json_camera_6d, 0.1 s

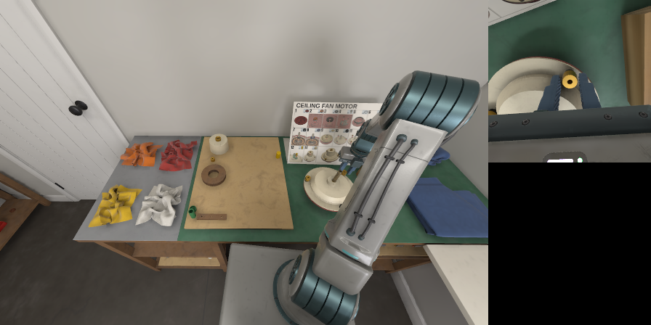R 442 36 786, 0 64 77, 97 19 -16, 26. Base. Camera 717, 0 -64 -77
{"arm": {"position": [0.442, 0.036, 0.786], "rotation": [0.245, -0.746, 0.620, 0.969, 0.187, -0.158], "gripper": 0.026}, "base": [0.000, 0.000, 0.000]}

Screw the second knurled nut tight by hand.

{"arm": {"position": [0.442, 0.036, 0.786], "rotation": [0.245, -0.746, 0.620, 0.969, 0.187, -0.158], "gripper": 0.000}, "base": [0.000, 0.000, 0.000]}
